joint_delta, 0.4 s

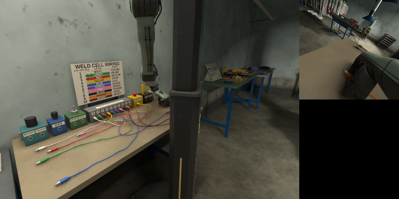R joints 69 29 48 -34 -94 129, 145 -542 -3, -3 -14 -99, -97 23 0, 13, tips 22 34 128, 23 79 130, 8 52 89, -13 48 79. Torso joints 774. Base. Camera -198 664 458, 36 -88 -30, -93 -37 -3

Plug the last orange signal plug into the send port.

R500501496501503501493t500504501i501494500m500500500r500500500 B500500500
